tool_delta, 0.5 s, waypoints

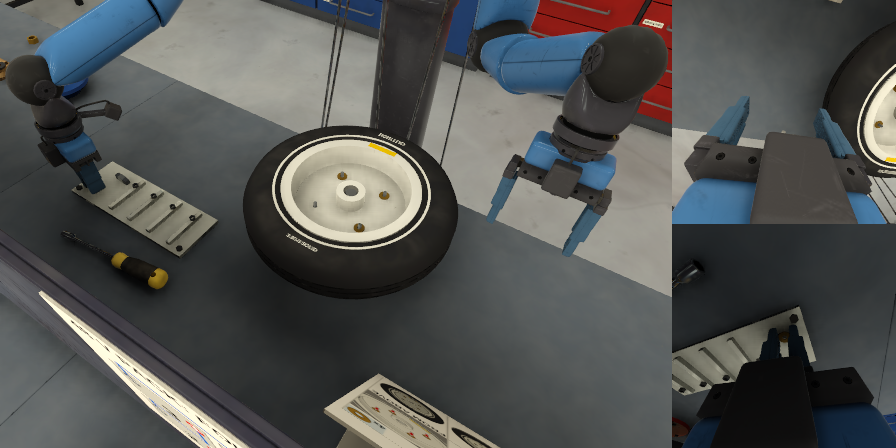R -458 618 603, 0 100 0, -74 0 68, 16. L 280 455 374, -13 97 -21, -85 0 53, 94. Base. Camera 638, 2 77 64, 100 -3 0

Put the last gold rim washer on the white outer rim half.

R494487447501500499484 L500500500 B500500500
